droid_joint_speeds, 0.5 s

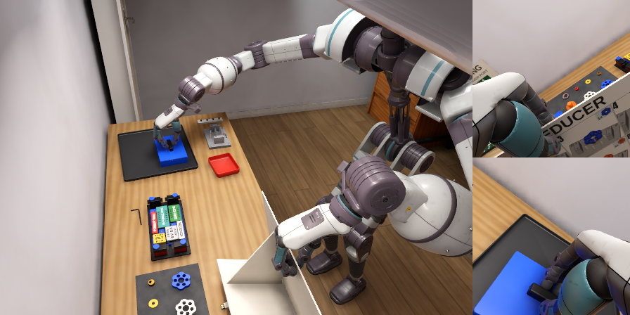R joints 54 64 -38 101 43 -61 43, 732 -468 59, -1 0 -100, 98 -19 -1, 13, tips 22 39 154, 34 72 155, 9 73 155. L joints 69 56 -25 102 64 -82 9, 754 403 296, 1 1 -100, -96 28 -1, 0, tips 22 -47 152, 30 -66 155, 6 -66 154. Torso joints 479. Base. Camera 1109 751 943, -40 -69 -61, -87 49 3

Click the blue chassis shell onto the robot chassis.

[0.09, 0.00, 0.03, 0.06, 0.05, -0.13, -0.01, 1.00, 0.007, 0.052, -0.018, -0.004, -0.027, -0.009, -0.002, -0.023, -0.012, 0.00, 0.00, 0.00, 0.00, 0.00, 0.00, 0.00, 1.00, 0.000, 0.000, 0.000, 0.000, 0.000, 0.000, 0.000, 0.000, 0.000, 0.000, 0.000, 0.000, 0.000]
